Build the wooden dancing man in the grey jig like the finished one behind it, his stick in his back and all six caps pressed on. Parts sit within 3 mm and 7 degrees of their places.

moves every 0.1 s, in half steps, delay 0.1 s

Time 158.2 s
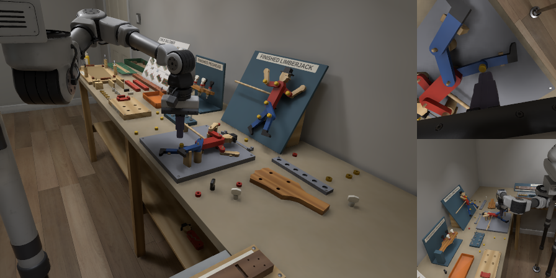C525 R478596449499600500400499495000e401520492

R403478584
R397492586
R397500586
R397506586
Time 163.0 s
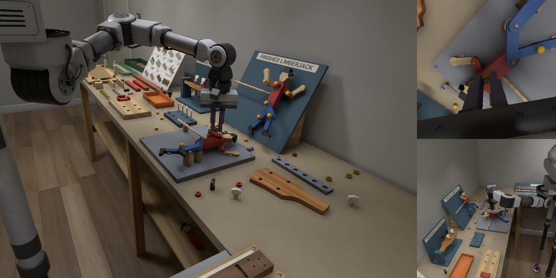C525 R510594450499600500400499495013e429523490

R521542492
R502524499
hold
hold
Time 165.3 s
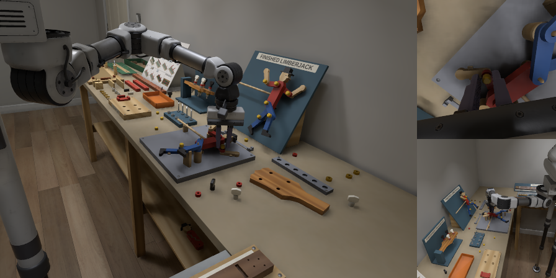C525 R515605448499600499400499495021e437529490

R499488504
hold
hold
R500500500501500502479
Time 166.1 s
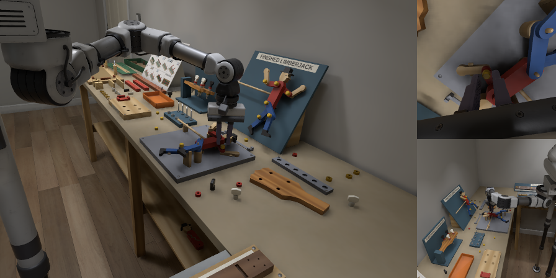C525 R514603448499600499400498495014e436528489

hold
R500502500
R500508500
R500514500
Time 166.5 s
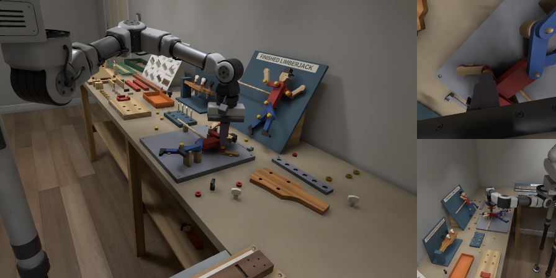C525 R514603448499600499400499495000e436528489

R500518500
R498520501
R498520501500500500500
hold
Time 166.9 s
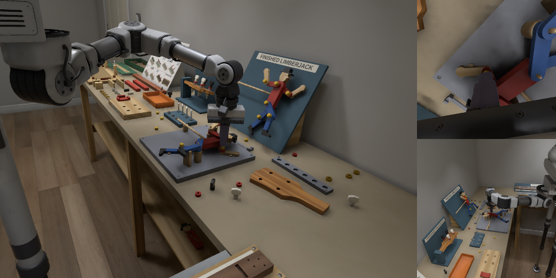C525 R515604448499600500400499495000e437528489

hold
R498502501
R497484503
R489452517
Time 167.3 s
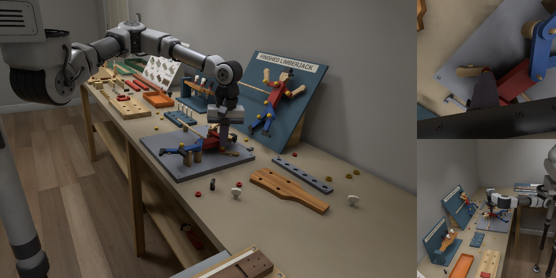C525 R514604448499600500400499495000e436528489

R476424534
R453428564
R435454590500500500526e401486519
R423480609
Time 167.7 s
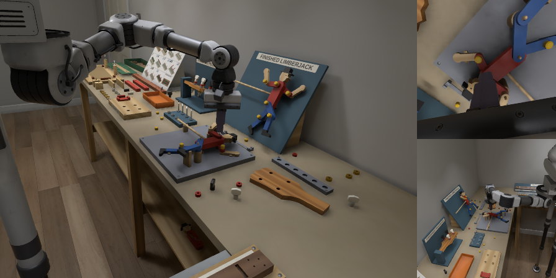C525 R510592455499600500400499495000e428522490

R420494612
R420498612
R422500612
R420500612502500499500
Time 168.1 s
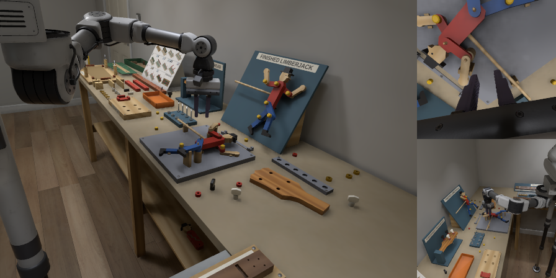C525 R494590477499600499400499495026e406523493

R420500612
R419500611
R422500612e430516489
R420502612e441518490
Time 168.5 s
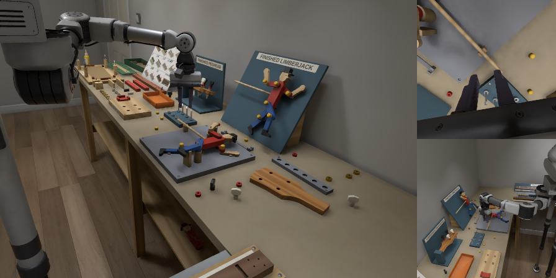C525 R478589499500600500400500495026e388524492

R420500612e449514489
R420500612e460510489
R421504610e467512491
R423518609e477520496
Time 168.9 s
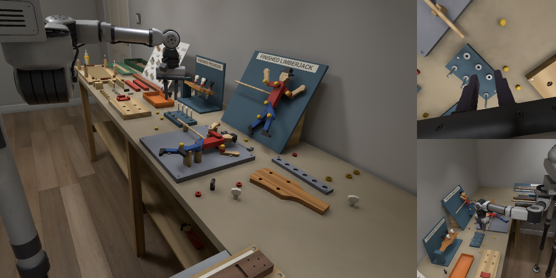C525 R461590522500600499400500495026e377527489

R426536601503500501500e483530500
R444564580
R462582554
R482574528
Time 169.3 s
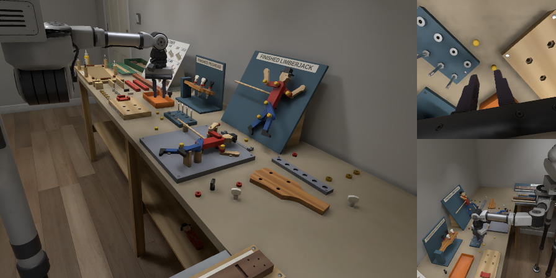C525 R447597541500600499400500495026e374533489

R493552511
R498526501
hold
R502500499
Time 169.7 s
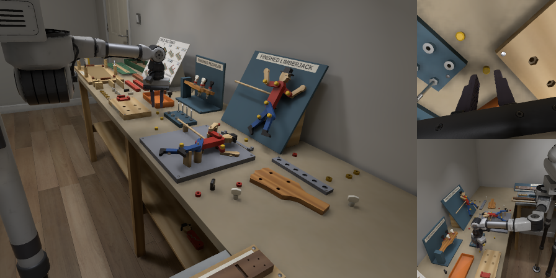C525 R445608545500600500400500495026e374539490

hold
hold
R499514498
R501530496
R499540496
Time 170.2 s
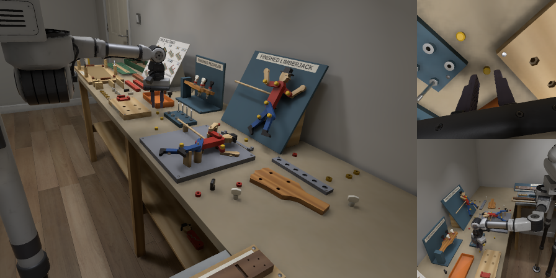C525 R445609545500600500400500495026e374539490

R499536498
R500522500
hold
hold
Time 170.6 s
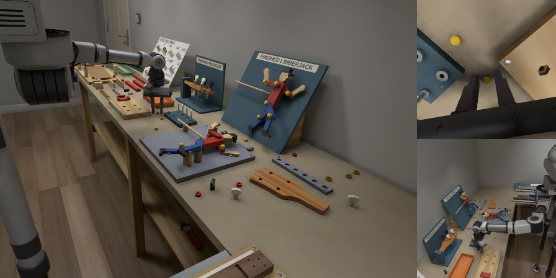C525 R445616544500600500400500495026e374543490

R499500498498500501474
hold
R500500500500500500500
hold
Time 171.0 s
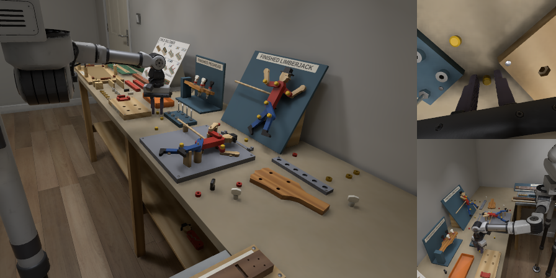C525 R445616544500600499400499495026e374543490

hold
hold
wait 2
R500484500
R501464497
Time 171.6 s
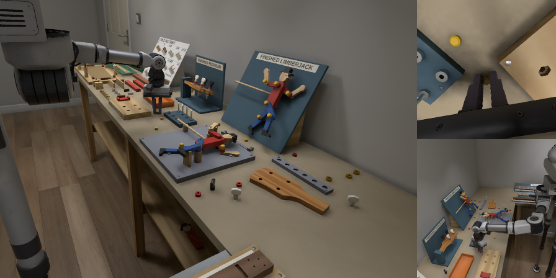C525 R445616544500600500400500495013e374543490

R505432492
R512408481
R526398454
R539408426
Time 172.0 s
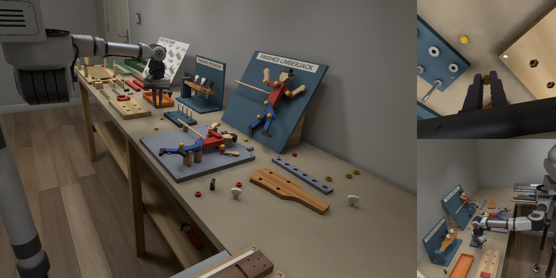C525 R446604542500600500400500495013e373536489

R553438400
R561468386
R566490378
R567498375497500499500
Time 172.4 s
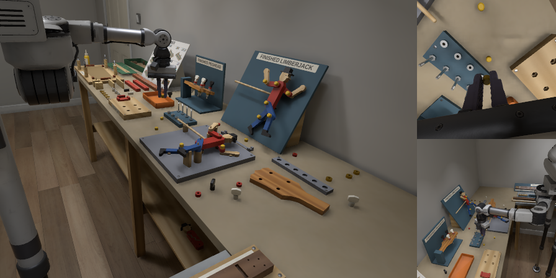C525 R455590525499600501400499495013e373527488

R565502376e531494510
R565502376e541494513
R566502378e550492514
R566500378
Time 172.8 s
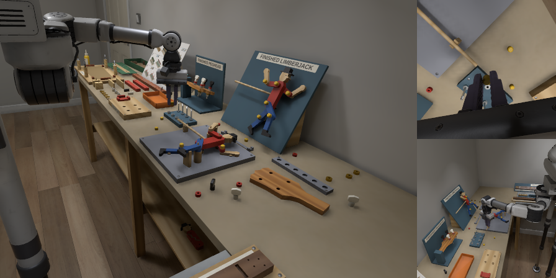C525 R468590500500600500400500495013e379525489

R565500376
R565500376
R565502376
R564504379
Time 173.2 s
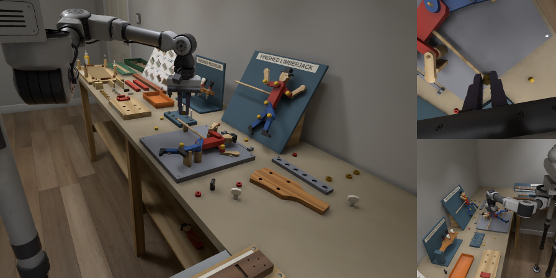C525 R482590475500600500400500495013e394521492

R561506386
R553512400e593502498
R537520431
R519524463
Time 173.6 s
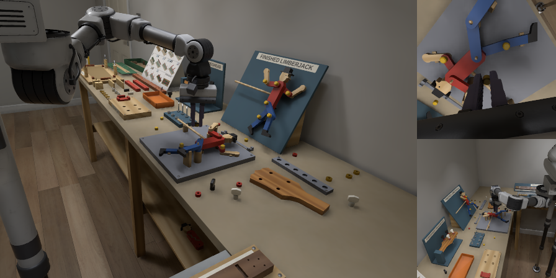C525 R494591453499600500400499495013e414519492

R507516489
R501506497
hold
hold
R499510503
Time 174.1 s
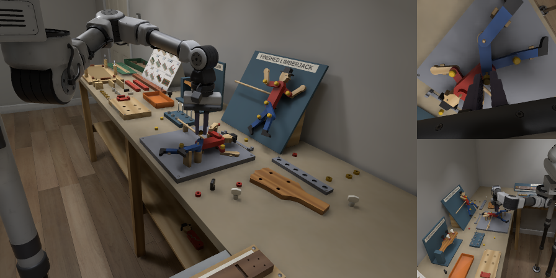C525 R496594448500600500400500495013e419521492

R499520503
R501524502
R500520500
R500512500
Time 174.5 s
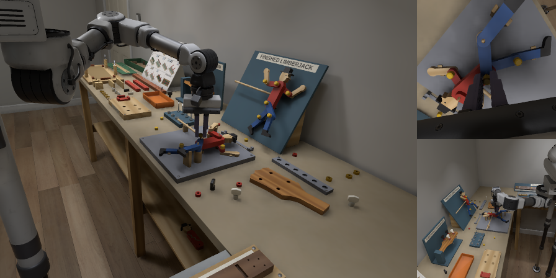C525 R496597448500600500400500495013e419522492

hold
hold
R500502500498500501510
R500502500498500501507
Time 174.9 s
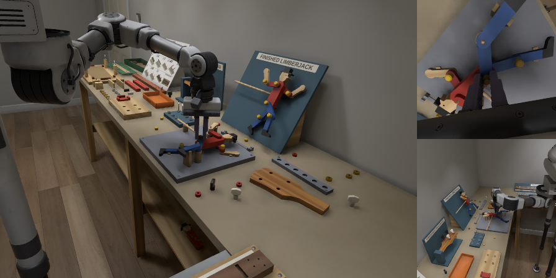C525 R496599448500600500400500495013e420523492

hold
hold
hold
hold
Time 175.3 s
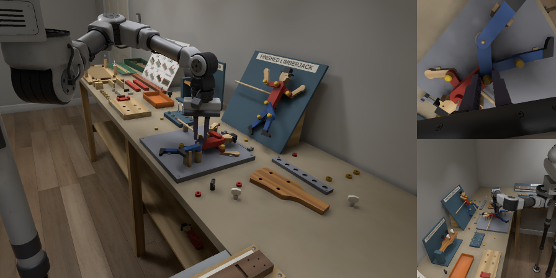C525 R496599448499600499400499495020e420523492

R500498500
R500492500
R501484502
R499482504
R499484504
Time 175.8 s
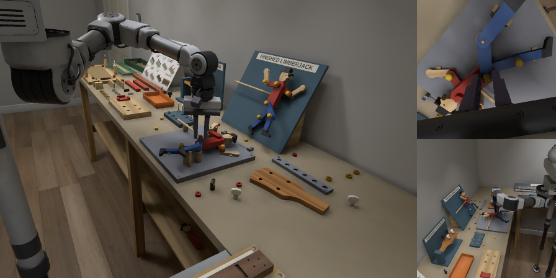C525 R496598448499600499400499495020e419522492

hold
R501496502
hold
R500500500500500500480
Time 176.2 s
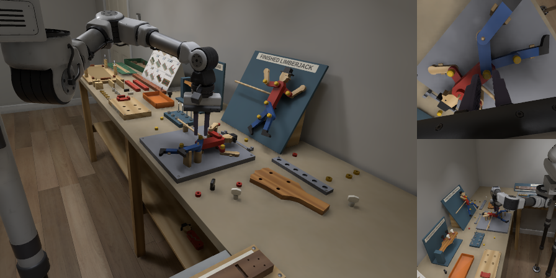C525 R496595449499600499400499495020e419522492

hold
hold
hold
hold
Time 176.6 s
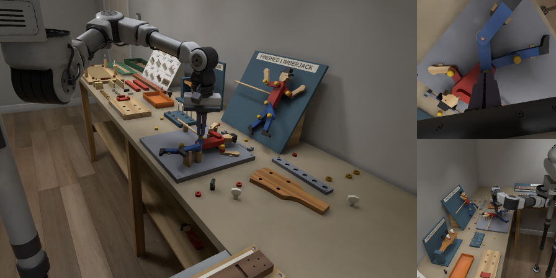C525 R496595449499600499400499495000e419521492

hold
R500504500
R500510500
R500516500
R500518500
